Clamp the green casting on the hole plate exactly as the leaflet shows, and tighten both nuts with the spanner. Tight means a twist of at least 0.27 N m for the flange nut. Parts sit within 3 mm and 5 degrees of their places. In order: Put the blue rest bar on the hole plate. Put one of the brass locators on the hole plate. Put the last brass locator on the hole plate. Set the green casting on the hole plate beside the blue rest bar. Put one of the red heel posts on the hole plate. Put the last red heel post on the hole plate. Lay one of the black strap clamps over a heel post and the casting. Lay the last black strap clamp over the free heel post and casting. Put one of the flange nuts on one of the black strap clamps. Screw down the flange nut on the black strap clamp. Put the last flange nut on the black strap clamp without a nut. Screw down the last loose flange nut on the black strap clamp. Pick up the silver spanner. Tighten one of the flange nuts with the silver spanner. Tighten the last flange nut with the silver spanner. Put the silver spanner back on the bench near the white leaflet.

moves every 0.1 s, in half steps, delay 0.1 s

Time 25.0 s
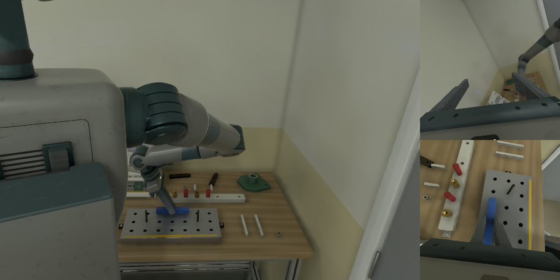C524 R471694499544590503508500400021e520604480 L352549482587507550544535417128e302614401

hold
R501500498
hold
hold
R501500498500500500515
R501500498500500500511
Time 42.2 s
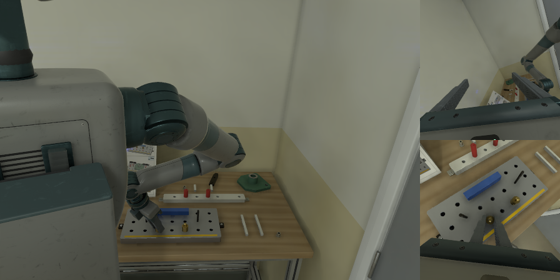C524 R461694474528590533576500435023e519611476 L352549482587507550544535417128e302614401

R501502498500500500514
R501502498500500500511
hold
hold
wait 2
R499484497
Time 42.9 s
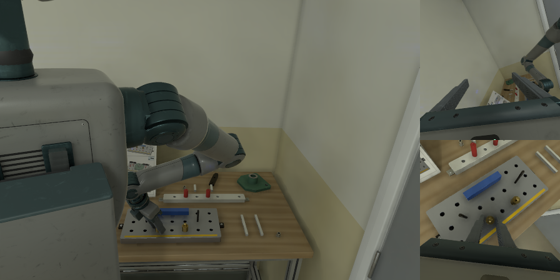C524 R461695474528590533576500435034e519611476 L352549482587507550544535417128e302614401

R503466499
R512440510500498500500
R525424524500494500500
R548428546500492500500
R571446566500492500503
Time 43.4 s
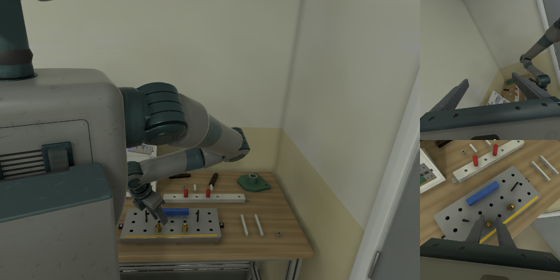C524 R463684477527590534577500437034e523606477 L352549482587507550544535417128e302614401

R587468579500492500500
R591484584500492500508
R591492587502492501500
R591496587503492499505
R591496587503490499500
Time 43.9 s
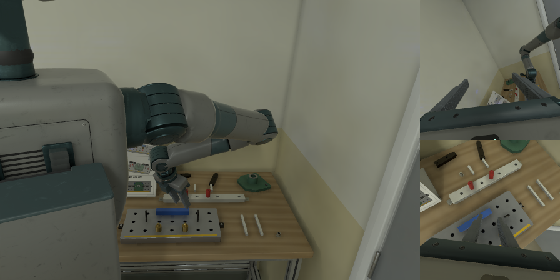C524 R485679497525590536582500442048e546584471 L352549482587507550544535417128e302614401

R591496587500490500506
R591496587500492500500
R591496587502492501506
R590496586502492501500
R590496586502490501505
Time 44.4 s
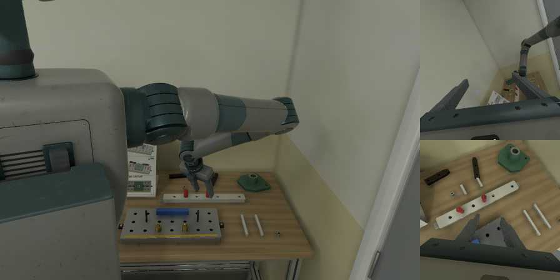C524 R504679515523590537585500447060e555574464 L352549482587507550544535417128e302614401

R590496586500490500500
R592496585501492498503
R591496587503492499500
R591496587502492501500
R590496586502492501500
